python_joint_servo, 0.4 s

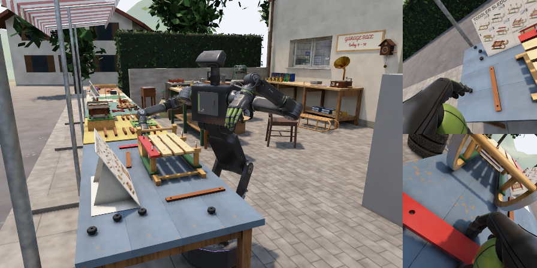R joints 121 126 -131 104 107 -73 -84, 212 -470 23, 1 2 -100, 49 87 2, 55, tips 15 12 124, 23 82 126, 7 82 126, -10 40 66, -21 39 59. L joints 18 83 16 121 86 -89 26, 382 384 312, 0 0 -100, -100 9 0, 96, tips 15 12 123, 21 -106 124, 4 -106 125, -13 -107 122, -28 -104 102. Torso joints 453. Base. Camera 1470 1064 592, -75 -61 -25, -63 78 0
right.servo_j([2.113, 2.200, -2.280, 1.818, 1.875, -1.280, -1.458])
right.gripper.move(0.055)
right.move_thumb(0.015, 0.012, 0.124)
right.move_index(0.023, 0.082, 0.126)
right.move_middle(0.007, 0.082, 0.126)
right.move_ring(-0.010, 0.040, 0.066)
right.move_little(-0.021, 0.039, 0.059)
left.servo_j([0.316, 1.449, 0.278, 2.120, 1.494, -1.560, 0.446])
left.gripper.move(0.096)
left.move_thumb(0.015, 0.012, 0.123)
left.move_index(0.021, -0.106, 0.124)
left.move_middle(0.004, -0.106, 0.125)
left.move_ring(-0.013, -0.107, 0.122)
left.move_little(-0.028, -0.104, 0.102)
torso.move(0.453)
base.move(0.000, 0.000, 0.000)

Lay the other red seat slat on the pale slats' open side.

right.servo_j([2.125, 2.196, -2.323, 1.797, 1.871, -1.252, -1.482])
left.servo_j([0.318, 1.453, 0.274, 2.120, 1.495, -1.556, 0.448])
